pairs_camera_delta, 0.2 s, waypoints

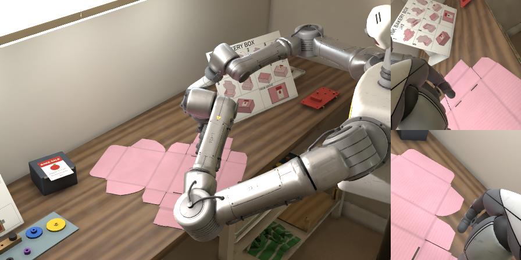R 13 -52 1846, 11 92 38, -94 -2 33, 30, tips 14 19 122, 16 82 124, 6 47 80, -11 44 72. L 32 42 1660, -18 81 56, -35 48 -80, 53, tips 11 -3 134, 16 -99 135, 7 -47 80, -10 -43 71. Base. Camera 1063, 2 -86 -52

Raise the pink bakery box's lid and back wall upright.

R: position x=+0 y=+0 z=+1 grip=+1 thumb thumb_x=+0 thumb_y=+0 thumb_z=+0 index index_x=+0 index_y=+0 index_z=+0 middle middle_x=+0 middle_y=-1 middle_z=+0 ring ring_x=-1 ring_y=-1 ring_z=+0 | L: position x=+0 y=+0 z=+1 grip=-1 thumb thumb_x=+0 thumb_y=+0 thumb_z=+0 index index_x=+0 index_y=+0 index_z=+0 middle middle_x=+0 middle_y=+0 middle_z=+0 ring ring_x=+0 ring_y=+0 ring_z=+0 | base forward=+6 left=-55 turn_left=+4.6
